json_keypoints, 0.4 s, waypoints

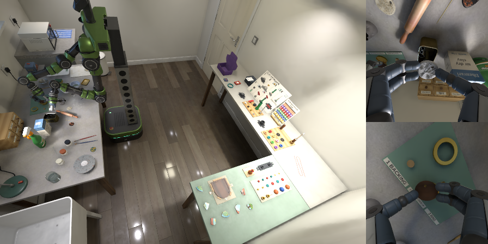R 656 74 45, 17 8 -98, 93 -34 13, 30, tips 0 -24 130, 12 23 131, -12 23 131. L 508 278 141, 42 0 -91, 0 100 0, 27, tips 0 23 128, 12 -21 131, -12 -22 131. Base. Camera -150 1447 1342, -28 -53 -80, -94 30 14
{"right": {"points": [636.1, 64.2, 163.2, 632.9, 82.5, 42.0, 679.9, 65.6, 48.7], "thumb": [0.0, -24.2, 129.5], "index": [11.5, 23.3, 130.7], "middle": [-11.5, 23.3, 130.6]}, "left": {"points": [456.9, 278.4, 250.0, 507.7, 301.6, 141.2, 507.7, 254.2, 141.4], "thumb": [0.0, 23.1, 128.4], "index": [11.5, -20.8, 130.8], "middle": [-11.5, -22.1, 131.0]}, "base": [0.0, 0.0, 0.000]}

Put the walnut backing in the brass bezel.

{"right": {"points": [651.2, 60.0, 161.3, 647.3, 78.3, 41.5, 668.5, 49.9, 41.7], "thumb": [0.0, -20.5, 127.9], "index": [11.5, 21.0, 129.8], "middle": [-11.5, 21.0, 129.7]}, "left": {"points": [456.9, 278.4, 250.0, 507.7, 294.1, 141.2, 507.7, 261.7, 141.4], "thumb": [0.0, 10.2, 121.5], "index": [11.5, -11.7, 126.6], "middle": [-11.5, -12.0, 126.8]}}
